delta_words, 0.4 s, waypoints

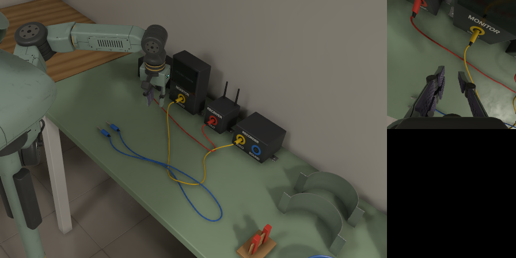R -33 833 1092, 5 99 13, 95 -1 -32, 30. Base. Camera 915, 8 65 75, 99 -12 0

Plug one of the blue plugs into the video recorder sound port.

R left 46 down 4 near 33 tipnear 2 ccw 31 B500500500
